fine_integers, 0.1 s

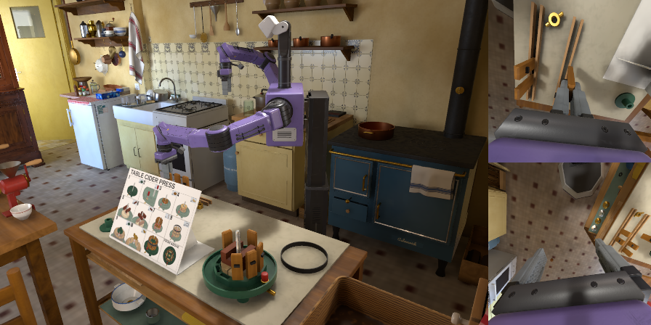R 371 -207 486, 0 0 -100, 0 100 0, 94. L 579 265 179, 1 0 -100, 43 90 0, 11. Base. Camera -3 1705 794, 14 -93 -35, -99 -14 -4
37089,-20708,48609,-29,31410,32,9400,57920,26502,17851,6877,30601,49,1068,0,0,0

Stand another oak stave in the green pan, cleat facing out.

37045,-20621,48643,-30,31402,18,9400,53949,32141,22636,3649,31226,-28,0,-1,-1,1
